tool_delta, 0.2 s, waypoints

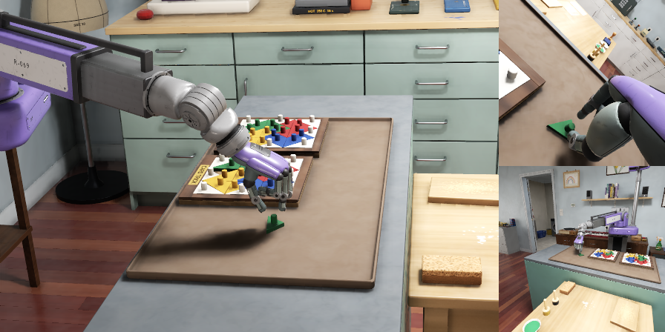R 2 638 1407, 0 100 0, 100 0 -7, 7, tips 15 29 122, 15 66 123, 6 36 87, -8 32 78, -18 32 70. Base. Camera 688, -2 37 93, 100 6 0

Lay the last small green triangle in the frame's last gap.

R501500504500500500501t500500500i500499500m500500500r500499499l500500501 B500500500
